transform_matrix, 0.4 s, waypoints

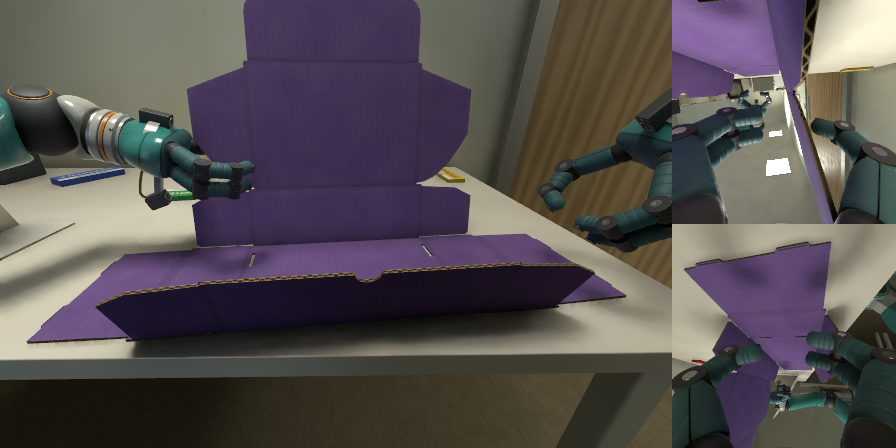R 479 -252 72, 10 61 -79, -99 4 -9, 43, tips 0 -30 129, 12 30 131, -12 29 131. L 558 103 112, 13 -96 -26, 99 9 13, 49, tips 0 37 135, 12 -29 130, -12 -29 131. Base. Head 0 24. Camera 192 0 197, 91 0 -41, 0 -100 0
right matrix: 0.024 -0.995 0.100 0.479 -0.792 0.042 0.609 -0.252 -0.610 -0.093 -0.787 0.072; gripper: 0.043; thumb: 0.000 -0.030 0.129; index: 0.012 0.030 0.131; middle: -0.012 0.029 0.131
left matrix: 0.099 0.987 0.126 0.558 0.270 0.095 -0.958 0.103 -0.958 0.129 -0.257 0.112; gripper: 0.049; thumb: 0.000 0.037 0.135; index: 0.012 -0.029 0.130; middle: -0.012 -0.029 0.131
base: 0.000 0.000 0.000
head: 0.000 0.420

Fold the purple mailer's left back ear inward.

right matrix: 0.023 -0.995 0.099 0.479 -0.792 0.042 0.609 -0.252 -0.610 -0.093 -0.787 0.072; thumb: 0.000 -0.030 0.130
left matrix: -0.064 0.990 0.125 0.574 0.254 0.137 -0.957 0.103 -0.965 -0.029 -0.261 0.113; gripper: 0.048; thumb: 0.000 0.036 0.134; index: 0.012 -0.028 0.131
